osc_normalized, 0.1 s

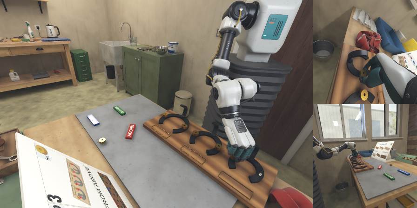R 555 -261 53, 0 0 -100, 93 38 0, 8, tips 15 30 124, 15 62 125, 7 44 71, -10 40 64, -21 39 57. Base. Camera 928 -525 447, -87 -3 -50, -7 100 5

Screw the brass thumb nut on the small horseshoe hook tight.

[0.007, -0.004, -0.001, 0.001, 0.001, -0.097, 1.00, 0.000, 0.000, 0.000, 0.000, 0.000, 0.000, 0.000, 0.000, 0.000, 0.000, 0.000, 0.000, 0.000, 0.000, 0.000, 0.000, 0.000, 0.000]
